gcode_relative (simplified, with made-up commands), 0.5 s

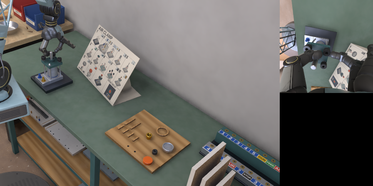R 452 348 164, 0 0 -100, 95 31 0, 22, tips 0 -24 158, 30 124 157, 0 22 160, -30 122 159. Camera -98 -1224 1187, 48 63 -61, 84 -54 10

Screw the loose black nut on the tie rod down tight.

G91 G1 X0.3 Y0.2 Z0.7 A-0.1 B-0.1 C-5.5 S15.2
M100 (thumb) 0.0 4.6 -0.1
M100 (middle) 0.0 0.1 -0.7
M100 (ring) 0.0 1.2 -0.3
